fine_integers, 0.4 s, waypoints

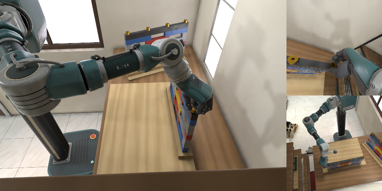R 639 -430 297, 1 0 -100, 87 -50 1, 12, tips 14 34 124, 24 61 125, 5 61 125, -10 43 56, -22 42 51. Base. Camera 417 -797 743, 11 71 -70, 99 -17 -2
63920,-42963,29707,27128,15757,72,1183,1360,3439,12397,2449,6125,12521,538,6120,12484,-1024,4286,5614,-2207,4219,5067,0,0,0

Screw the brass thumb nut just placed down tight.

63920,-42963,29707,28464,13244,60,35,2210,6349,11091,2079,4506,11911,553,4765,11860,-1057,4230,5604,-2140,4124,5134,4,5,5
